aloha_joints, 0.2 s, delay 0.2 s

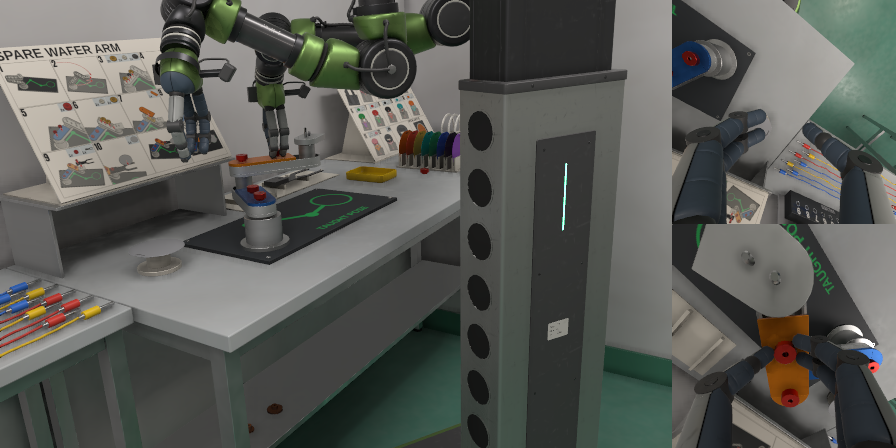R joints -70 31 63 -38 -84 -104, 339 311 163, -2 0 -100, -100 9 2, 21, tips 0 -19 144, 12 18 147, -12 20 147. L joints 78 -11 129 -38 -100 -122, 80 541 231, 0 0 -100, -85 52 0, 40, tips 0 29 146, 12 -28 146, -12 -28 146. Torso joints 816. Base. Camera -924 743 403, 87 -39 -30, -42 -90 -6
[1.359, -0.186, 2.246, -0.667, -1.745, -2.133, 0.32, 0.000, 0.029, 0.146, 0.012, -0.028, 0.146, -0.012, -0.028, 0.146, -1.229, 0.541, 1.098, -0.663, -1.468, -1.812, 0.17, 0.000, -0.019, 0.144, 0.012, 0.018, 0.147, -0.012, 0.020, 0.147, 0.816, 0.000, 0.000, 0.000]

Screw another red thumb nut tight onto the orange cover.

[1.360, -0.185, 2.244, -0.666, -1.744, -2.133, 0.32, 0.000, 0.029, 0.145, 0.012, -0.028, 0.146, -0.012, -0.028, 0.146, -1.171, 0.406, 1.313, -0.338, -1.102, -2.598, 0.16, 0.000, -0.018, 0.144, 0.012, 0.018, 0.147, -0.012, 0.021, 0.147, 0.816, 0.000, 0.000, 0.000]
